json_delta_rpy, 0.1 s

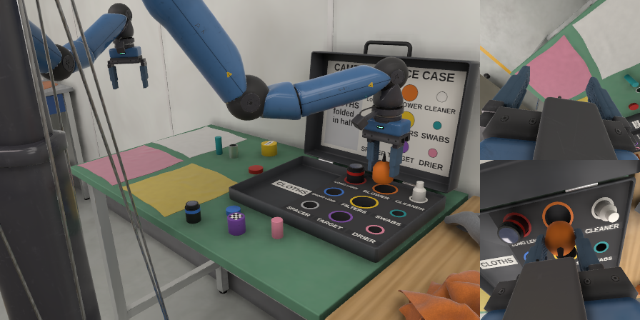R 183 -711 89, 0 1 -100, -69 -72 -1, 47. L 623 37 231, 0 0 -100, 0 -100 0, 94. Base. Camera -799 -476 498, 93 10 -36, 9 -99 -6

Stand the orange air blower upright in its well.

{"right": {"position": {"x": 0.8, "y": -0.6, "z": 0.0}, "grip": 0.39}}
